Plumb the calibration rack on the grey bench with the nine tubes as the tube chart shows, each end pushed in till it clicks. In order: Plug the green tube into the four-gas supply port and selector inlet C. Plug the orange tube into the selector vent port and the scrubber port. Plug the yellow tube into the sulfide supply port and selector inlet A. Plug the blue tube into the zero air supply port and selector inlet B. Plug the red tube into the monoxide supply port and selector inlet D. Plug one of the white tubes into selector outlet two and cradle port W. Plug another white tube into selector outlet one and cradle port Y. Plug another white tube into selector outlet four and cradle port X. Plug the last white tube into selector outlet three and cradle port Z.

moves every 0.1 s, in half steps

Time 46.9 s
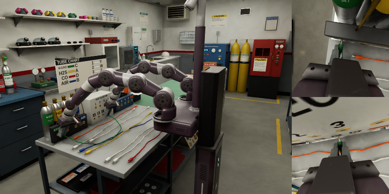C516 R421646627457589514550511586015e498549608 L367642539457590509550516585015e449551524

R495496505 L493496505
R495496505 L495498505
R493498505 L493498507
R489498508 L489498508
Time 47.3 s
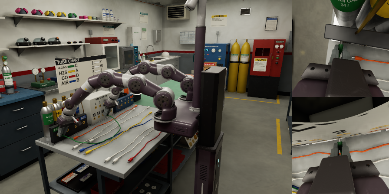C516 R419646627458590514550510586015e497551608 L366642540457590509550516585015e448553524

R487496509 L487498509
R487496509 L487498509
R486496511 L486498511
R484496511 L482498512
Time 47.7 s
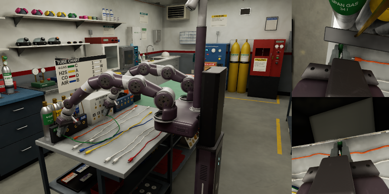C516 R418646628459590513550510586015e496553609 L365642540458590508550515585015e448555525

R482496512 L478498514
R478496514 L478498514
R476496515 L480498514
hold
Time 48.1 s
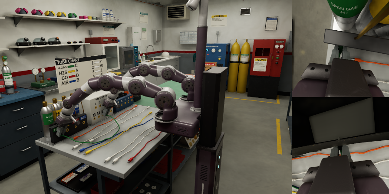C516 R418646628460590513550510586015e496555609 L364642541459591508550515585015e447558525

R495506505500500500500 L495504505500500500500
L495502505500500502500
hold
L493500507
hold
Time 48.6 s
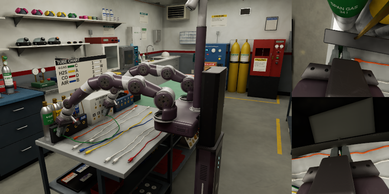C516 R418646628460591513550510586015e496554609 L364642541458591508550516585015e447556525

hold
L493498507501502504500
hold
L491496508
L489496508
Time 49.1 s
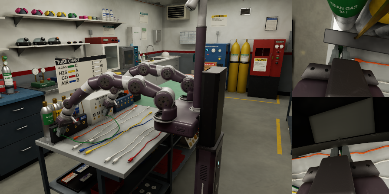C516 R418646628460591513550510586015e496554609 L364642541458590508550516585015e447556525

L487496509
hold
hold
L493496505
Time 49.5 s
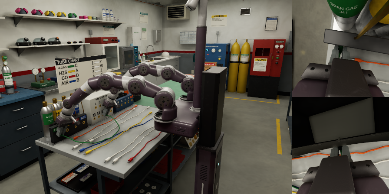C516 R418646628460590513550510586015e496554609 L364642541458590508550516585015e447556525

L497496505
L499496504
hold
R495504507
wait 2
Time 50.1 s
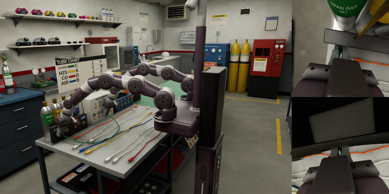C516 R418646628460591513550510586015e496554609 L364642541457590508550516585015e447555525

R497502507503502504500
R501502504503502507500
R504500501504502509500
R504498499
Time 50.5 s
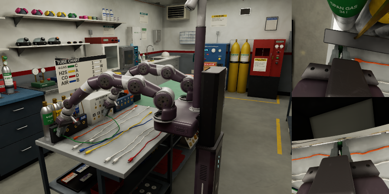C516 R418647628457589515550510586015e497552608 L364642541457590508550516585015e448555525

hold
R500496502
R499496504
R495498505
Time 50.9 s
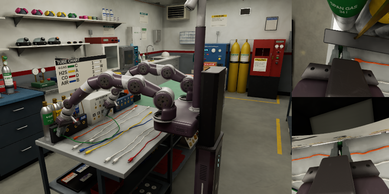C516 R418647628456589515551510586015e497552608 L364642541458590508550516585015e448555525

R489498508
R486498511
R484498513
R484498513
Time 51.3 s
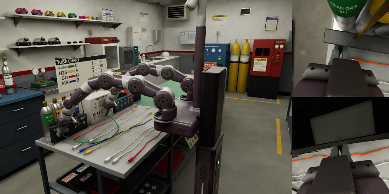C516 R417647629457589515551510586015e496554609 L364642541457590508550516585015e448555525

R486498511
hold
hold
R498500502500500502500 L500500502500500500500
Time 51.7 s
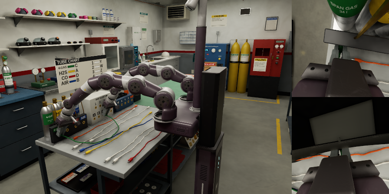C516 R417647629457589515551510586015e496554609 L364642541457590508550516585015e447556525

hold
R498498502
hold
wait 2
R502498502500500500500 L502498502
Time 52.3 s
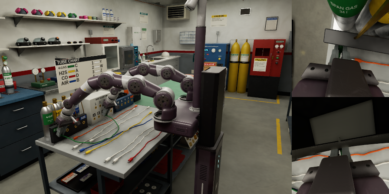C516 R417647629457589515551510586015e496554609 L364642541457590508550516585015e447555525

hold
hold
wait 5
R502498502500500500510 L504496501500500500510
R502498502500500500508 L504496501500500500508
